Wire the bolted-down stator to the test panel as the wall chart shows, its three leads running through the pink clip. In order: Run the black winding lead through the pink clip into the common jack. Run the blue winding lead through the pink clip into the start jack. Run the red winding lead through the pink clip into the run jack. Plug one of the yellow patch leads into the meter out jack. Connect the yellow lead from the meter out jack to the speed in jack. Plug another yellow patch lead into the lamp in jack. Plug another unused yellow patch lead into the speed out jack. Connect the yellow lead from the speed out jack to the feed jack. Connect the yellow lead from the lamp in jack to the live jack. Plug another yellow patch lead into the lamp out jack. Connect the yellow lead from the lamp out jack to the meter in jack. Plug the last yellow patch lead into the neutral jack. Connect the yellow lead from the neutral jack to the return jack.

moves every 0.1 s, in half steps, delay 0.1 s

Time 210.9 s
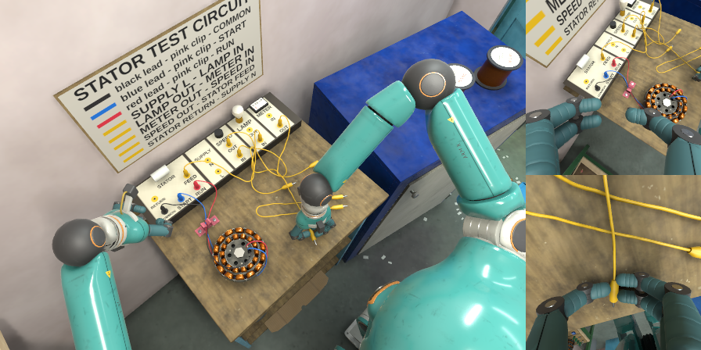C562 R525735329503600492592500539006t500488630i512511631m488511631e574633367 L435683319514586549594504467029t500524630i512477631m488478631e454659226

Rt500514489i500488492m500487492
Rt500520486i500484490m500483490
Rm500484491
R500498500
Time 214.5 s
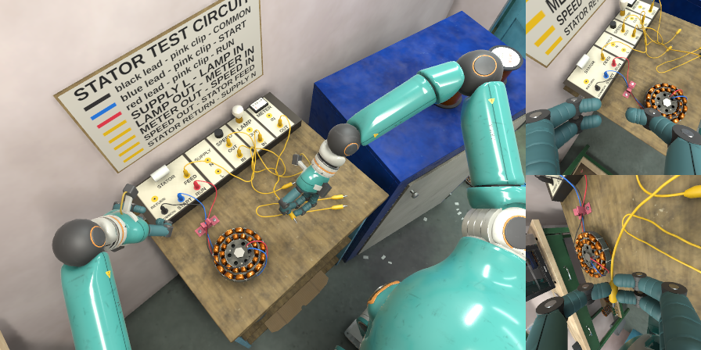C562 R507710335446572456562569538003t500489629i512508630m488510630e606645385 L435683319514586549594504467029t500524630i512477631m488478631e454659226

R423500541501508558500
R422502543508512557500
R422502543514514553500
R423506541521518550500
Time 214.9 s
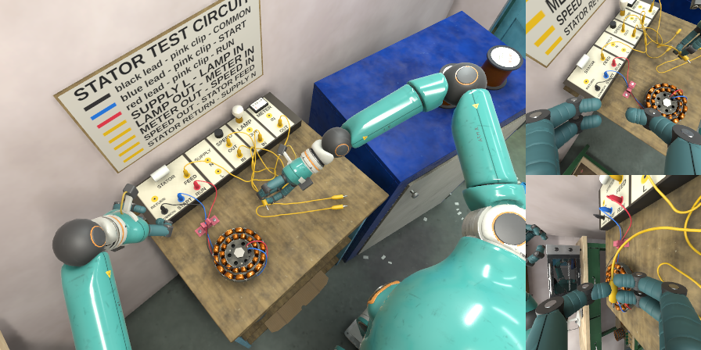C562 R490708344419543460529588537003t500489629i512508630m488510630e604658388 L435683319514586549594504467029t500524630i512477631m488478631e454659226

R426506544527522546500
R431502547532526540500
R438504546537530533500
R446504543542532524500
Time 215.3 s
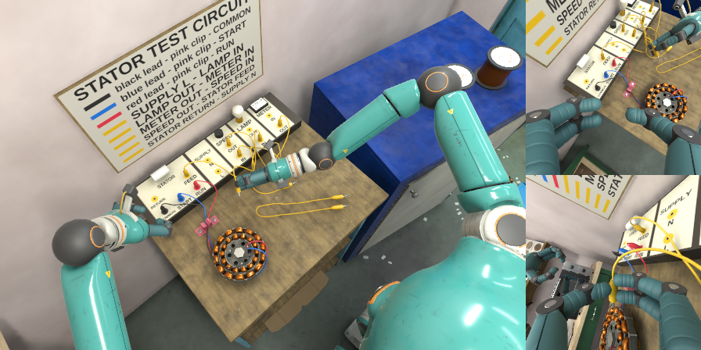C562 R474708353404518479505586551003t500489629i512508630m488510630e589656385 L435683319514586549594504467029t500524630i512477631m488478631e454659226

R452502539545532517500
R459500534547534509500
R467500531548534501500e440488463
R474498527547534494500e450490470
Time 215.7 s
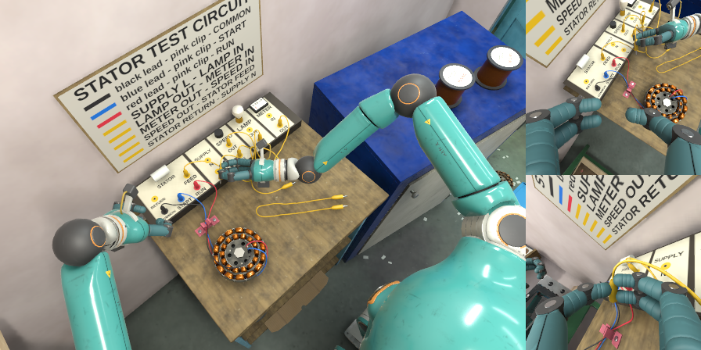C562 R463708363400506506508566575003t500489629i512508630m488510630e574655379 L435683319514586549594504467029t500524630i512477631m488478631e454659226

R479498525548534488500e457492470
R486496520546532482500e459486465 Le500500500
R490500515544530477500e461488466
R494498513543528474500e464486465
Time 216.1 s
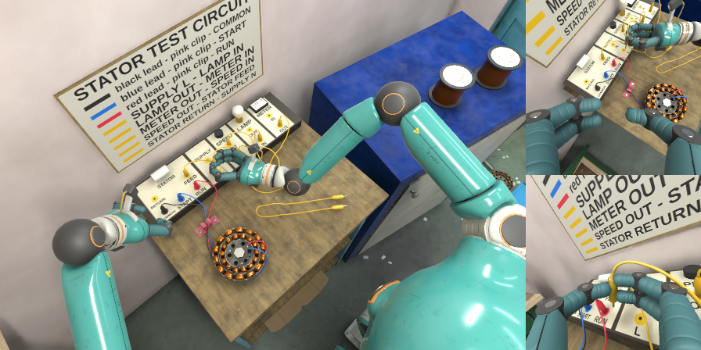C562 R459707369406507532532535588003t500489629i512508630m488510630e565653372 L435683319514586549594504467029t500524630i512477631m488478631e455658226

R496498509539526474500e464482460
R497510505528520478500
R499522502519512484500
R499520502511506492500
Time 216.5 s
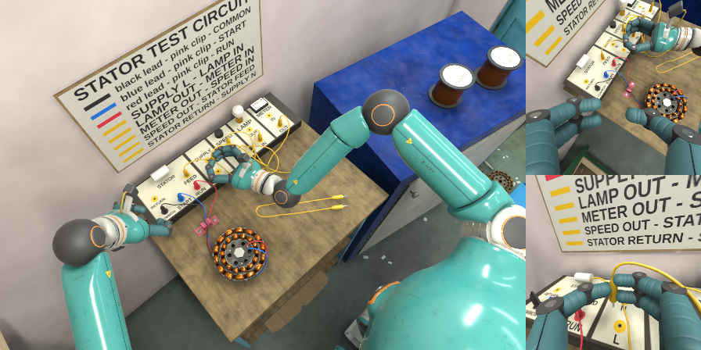C562 R458708372415511551552503585003t500489630i512508630m488510630e557651364 L435683319514586549594503467029t500524630i512477631m488478631e454659226

R500520500
R500512500500502500500
hold
hold
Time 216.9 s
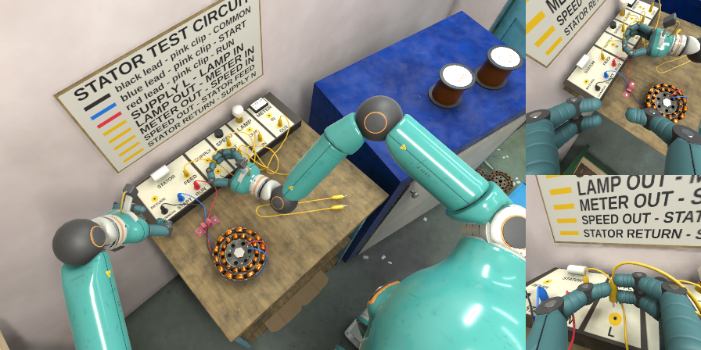C562 R458712372417512554555497584003t500489630i512508630m488510630e555653362 L435682319514586549594504467029t500524630i512477631m488478631e454659226

hold
hold
hold
hold
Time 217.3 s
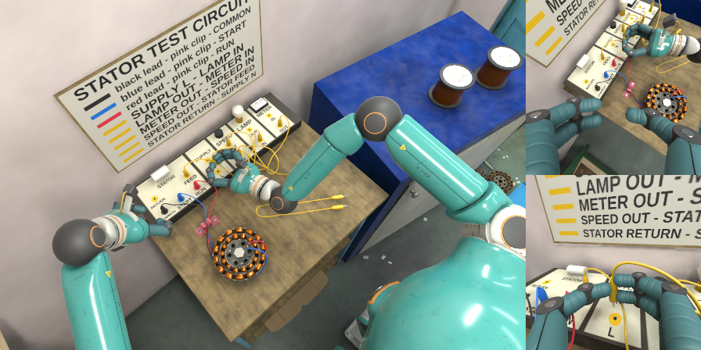C562 R458712372417512555555498584003t500489630i512508630m488510630e555653362 L435683319514586549594504467029t500524630i512477631m488478631e454659226

hold
hold
hold
hold
